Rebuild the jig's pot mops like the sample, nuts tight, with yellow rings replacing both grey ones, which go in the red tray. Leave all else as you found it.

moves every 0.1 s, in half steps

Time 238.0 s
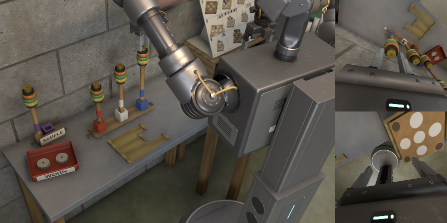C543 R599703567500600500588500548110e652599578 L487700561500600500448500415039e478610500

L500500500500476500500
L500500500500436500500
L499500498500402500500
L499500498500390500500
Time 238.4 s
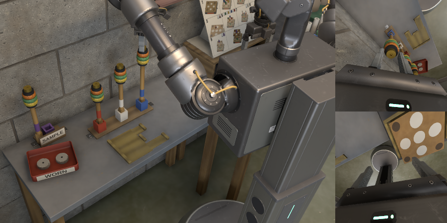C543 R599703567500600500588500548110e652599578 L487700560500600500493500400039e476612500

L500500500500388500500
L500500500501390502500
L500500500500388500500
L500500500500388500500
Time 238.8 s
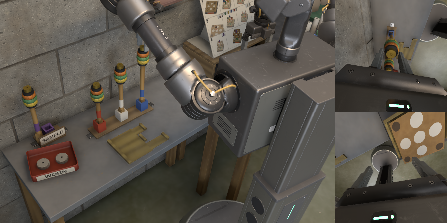C543 R599703567500600500588500548110e652599578 L487700561500600500564500423039e473616501

L500500500500386500500e496506502
L500502500500388500500
L502500499500390500500e502498499
L502500499500390500500e503496497
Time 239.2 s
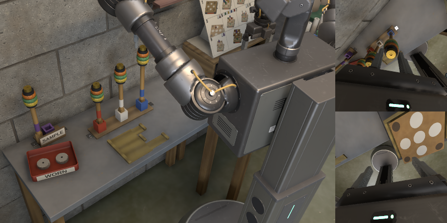C543 R599703567500600500588500548110e652599578 L487700560501600500600499490039e472618501

L500498500501412502500
L500500500501452502500
L500500500500486500500
hold
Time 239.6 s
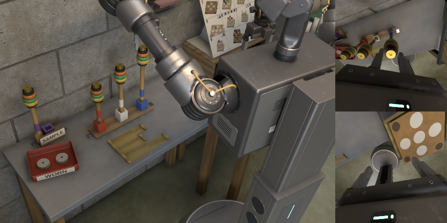C543 R599703567500600500588500548110e652599578 L487700561500600500598500521039e472618501

L500500500500500500461
hold
hold
hold
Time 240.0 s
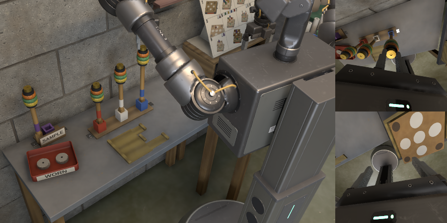C543 R599703567500600500588500548110e652599578 L487700561500600500598500521025e472618501

L500500500500524500500
L500500500500564500500
L500500500500598500500
L499500498500610500500e515478495
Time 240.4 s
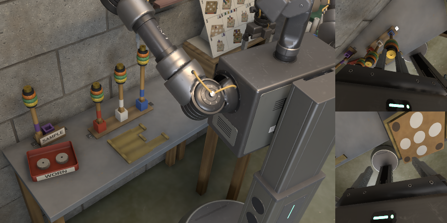C543 R599703567500600500588500548110e652599578 L487700561500600500597500475025e473616501

L500500500500610500500
L500500500500612500500e508488499
L500500500500614500500
L500500500500612500500e500498500
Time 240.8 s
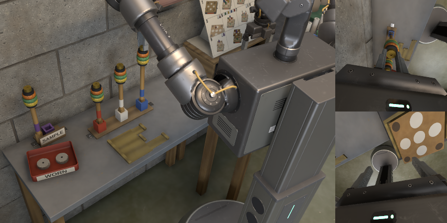C543 R599703567500600500588500548110e652599578 L487700561500600500552500415025e475613500

L500500500498598501500e496506502
L499498498498570501500
L500498500500550500500
L500500500500484500500
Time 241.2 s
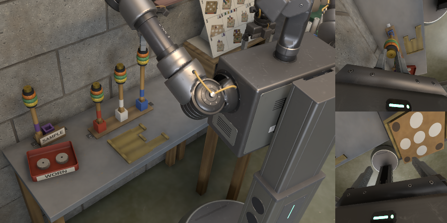C543 R599703567500600500588500548110e652599578 L487700561500600500511500401024e475614501

hold
hold
hold
hold
L502500499500500500536
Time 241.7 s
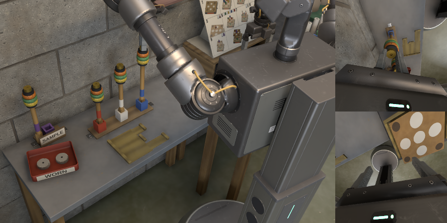C543 R599703567500600500588500548110e652599578 L487700561500600500526500403024e474614501

hold
hold
L500500500
hold
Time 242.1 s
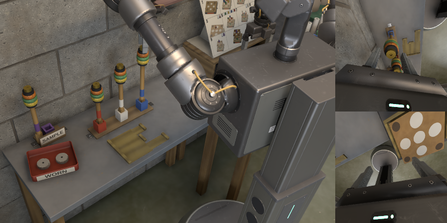C543 R599703567500600500588500548110e652599578 L487700561500600500526500403060e474614501

hold
L500496500
L500486500
L500468500
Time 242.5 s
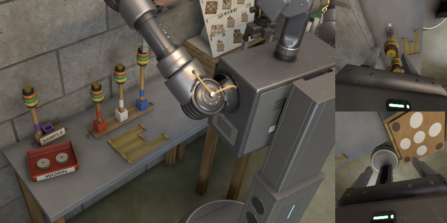C543 R599703567500600500588500548110e652599578 L487699561500600500526500403060e475614501

L501448497e520466485
L509436490
L519438479
L534452463
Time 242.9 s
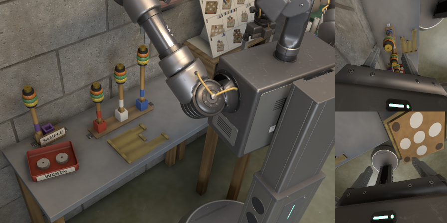C543 R599703567500600500588500548110e652599578 L490687558500600500526500403060e478607497

L547470444
L554482435
L555488436
L548492446
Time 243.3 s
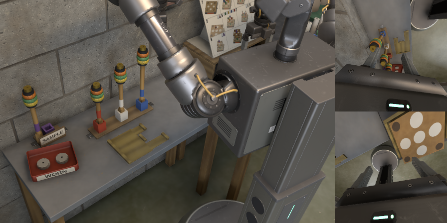C543 R599703567500600500588500548110e652599578 L500683546500600500526500403060e477603489

L534496463
L520498480
hold
hold
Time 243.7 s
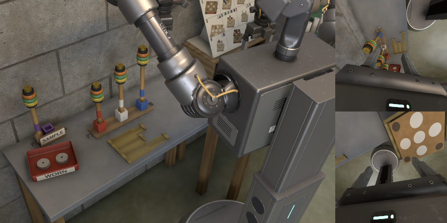C543 R599703567500600500588500548110e652599578 L504683542500600500526500403060e476602486

hold
hold
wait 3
L500502500
hold
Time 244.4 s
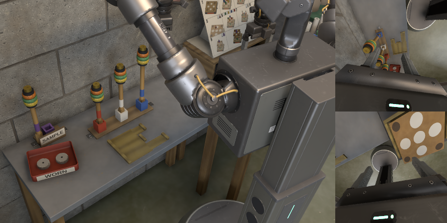C543 R599703567500600500588500548110e652599578 L504683542500600500526500403060e476602486

hold
hold
hold
hold
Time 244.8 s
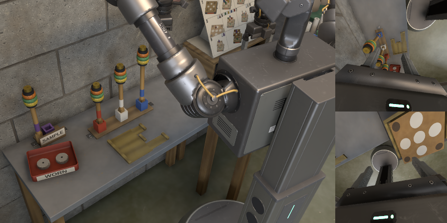C543 R599703567500600500588500548110e652599578 L504683542500600500526500403060e476602486

hold
hold
hold
hold
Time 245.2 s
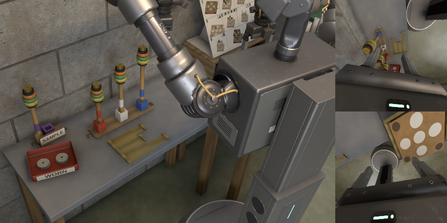C543 R599703567500600500588500548110e652599578 L504683542500600500526500403060e476602486

done
